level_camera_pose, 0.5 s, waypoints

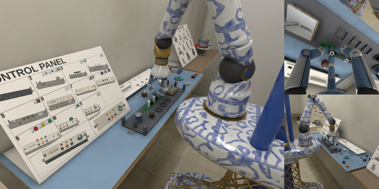R 95 395 753, 0 100 0, -51 0 -86, 21, tips 0 -18 146, 16 9 146, -16 9 146. Base. Camera 433, 2 48 88, 100 -3 0
R524599438500600500449500414021t500500500i500500500m500500500 B500500500

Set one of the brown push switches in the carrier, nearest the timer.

R524585449500600500449500414022t500501500m500501501
